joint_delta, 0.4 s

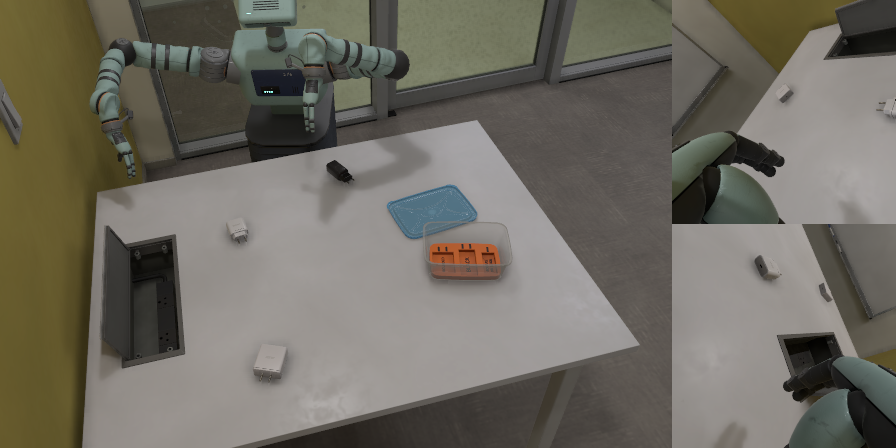R joints 103 106 -90 97 -78 56 127, 546 -446 120, 13 -17 -98, 76 65 -1, 81, tips 13 -11 103, 18 88 105, 3 90 105. L joints 116 66 -56 98 126 -122 101, 550 160 303, -4 -2 -100, -100 -2 4, 81, tips 13 10 103, 18 -89 104, 3 -90 105. Torso joints 146. Base. Camera 2026 388 1316, -71 -9 -69, -7 100 -5

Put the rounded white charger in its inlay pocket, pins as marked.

R501502501503498500503500t500500500i500500500m500499500 L500502501502501500500500 B529463521
